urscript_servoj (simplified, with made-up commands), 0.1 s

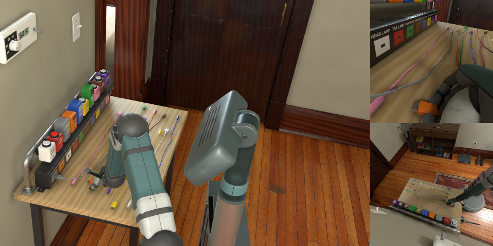R joints 65 49 110 -27 48, 358 -541 -3, 54 -12 -84, -21 -98 0, 6, tips 17 31 106, 18 61 108, 6 43 71. Torso joints 622. Base. Camera 95 799 1216, -4 -83 -55, -99 -2 11
servoj([1.1402, 0.8538, 1.9139, -0.4724, 0.8449])
rq_move(238)
set_thumb([0.017, 0.031, 0.106])
set_index([0.018, 0.061, 0.108])
set_middle([0.006, 0.043, 0.071])
set_torso([0.622])
set_base([0.000, 0.000, 0.0000])

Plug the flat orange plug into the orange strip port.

servoj([1.1400, 0.8806, 1.9409, -0.5982, 0.9614])
rq_move(239)
set_thumb([0.017, 0.030, 0.106])
set_index([0.018, 0.060, 0.107])
set_base([0.000, 0.000, -0.0001])
